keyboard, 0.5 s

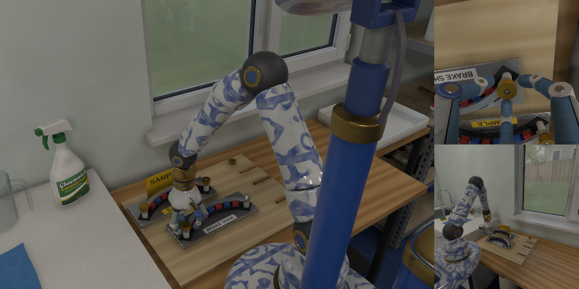R -81 825 822, 0 100 0, -100 0 5, 41, tips 0 -28 147, 25 14 146, -25 14 146. Base. Camera 905, 1 55 83, 100 -1 0

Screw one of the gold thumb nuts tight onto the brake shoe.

> q62 x1
